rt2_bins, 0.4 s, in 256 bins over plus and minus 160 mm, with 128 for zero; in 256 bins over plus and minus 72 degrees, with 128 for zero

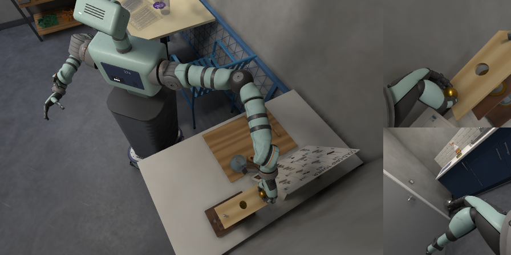R 296 -334 197, 67 73 -10, 69 -67 -28, 81, tips 13 -10 103, 18 89 104, 3 90 105. L 388 723 302, -2 -1 -100, -70 -72 2, 18, tips 14 -26 103, 20 -56 104, 5 -57 104. Base. Camera 628 492 1115, -46 -13 -88, -31 95 3

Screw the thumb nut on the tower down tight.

0 128 128 128 128 128 128 0 128 128 128 128 128 128 128 128 128 128 129 129 129 127 58 246 128 126 127 127 131 127 128 130 127 128 128 128
